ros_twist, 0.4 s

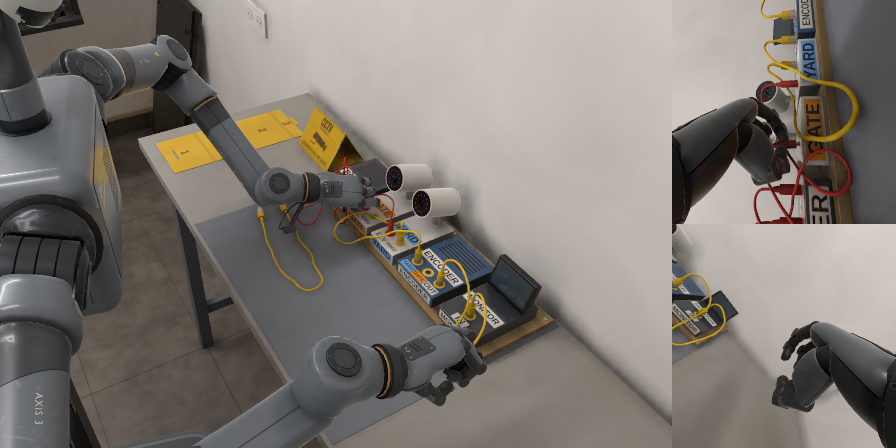R 559 -340 209, 57 -13 -81, 79 35 50, 13, tips 17 26 108, 26 66 109, 6 44 75, -13 40 67. L 615 244 65, 71 48 -51, -68 66 -33, 0, tips 14 -37 106, 25 -55 109, 6 -45 64, -14 -43 56. Base. Camera 251 -788 927, 21 73 -65, 97 -26 1

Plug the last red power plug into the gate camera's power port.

right_twist: {linear: {x: 0.000, y: 0.002, z: 0.001}, angular: {x: 0.00, y: 0.00, z: 0.00}}
right_gripper: {position: 0.013}
right_thumb: {thumb_x: 0.000, thumb_y: 0.000, thumb_z: 0.000}
right_index: {index_x: 0.000, index_y: 0.000, index_z: 0.000}
right_middle: {middle_x: 0.000, middle_y: 0.000, middle_z: 0.000}
right_ring: {ring_x: 0.000, ring_y: 0.000, ring_z: 0.000}
left_twist: {linear: {x: -0.004, y: 0.009, z: -0.017}, angular: {x: 0.00, y: 0.00, z: 0.00}}
left_gripper: {position: 0.000}
left_thumb: {thumb_x: 0.001, thumb_y: -0.010, thumb_z: -0.008}
left_index: {index_x: 0.000, index_y: 0.011, index_z: -0.009}
left_middle: {middle_x: 0.000, middle_y: 0.000, middle_z: 0.000}
left_ring: {ring_x: 0.000, ring_y: 0.000, ring_z: 0.000}
cmd_vel: {linear: {x: 0.000, y: 0.000}, angular: {z: -0.002}}
